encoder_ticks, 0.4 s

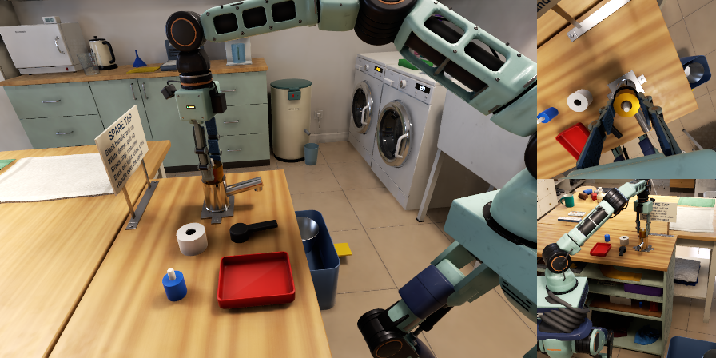R joints 58 55 52 59 -41 83 -169, 545 -358 902, -2 0 -100, -44 -90 0, 48. Torso joints 241. Base. Camera 563 258 1206, -21 -84 -50, -96 27 -4
2708,2676,2642,2717,1582,2994,126,48,241,0,0,2048

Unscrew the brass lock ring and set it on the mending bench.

2707,2681,2646,2706,1585,2999,105,65,241,0,0,2048
